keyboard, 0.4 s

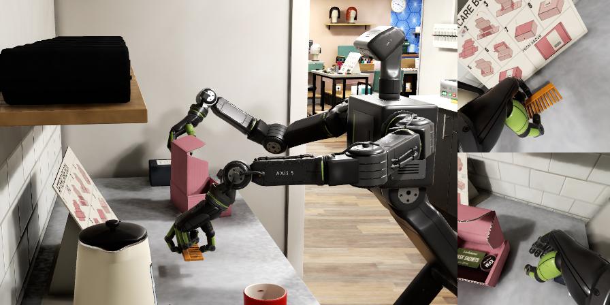R -153 434 2122, 14 88 -45, -98 7 -17, 26, tips 15 27 124, 21 67 126, 4 68 126, -12 68 121, -28 70 109. L -88 532 1404, -1 100 1, 99 1 15, 25, tips 16 -20 107, 17 -74 108, 6 -45 63, -10 -41 57, -22 -41 51. Base. Camera 576, 0 20 98, 100 0 0

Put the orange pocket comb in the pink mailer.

R> a1 L> d16 r5 w12 q1 x15 little 0 -2 -1
